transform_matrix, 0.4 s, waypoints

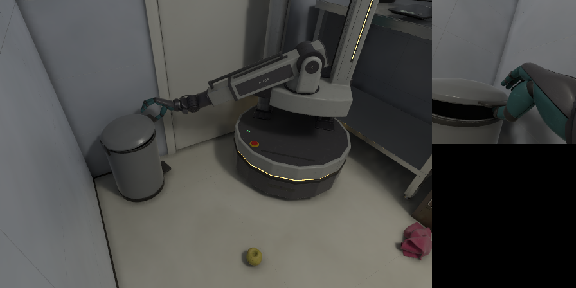R 303 -687 400, 61 -60 -52, 5 -63 77, 49, tips 15 15 122, 21 79 123, 4 79 123, -12 80 120, -28 81 106. Camera 1228 -55 1095, -74 -23 -64, -30 96 0
matrix: 0.793 0.048 0.607 0.303 0.495 -0.632 -0.597 -0.687 0.355 0.774 -0.525 0.400; gripper: 0.049; thumb: 0.015 0.015 0.122; index: 0.021 0.079 0.123; middle: 0.004 0.079 0.123; ring: -0.012 0.080 0.120; little: -0.028 0.081 0.106

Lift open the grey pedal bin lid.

matrix: 0.780 0.106 0.617 0.325 0.524 -0.649 -0.551 -0.703 0.342 0.753 -0.562 0.489; gripper: 0.047; thumb: 0.016 0.016 0.122; middle: 0.004 0.080 0.123
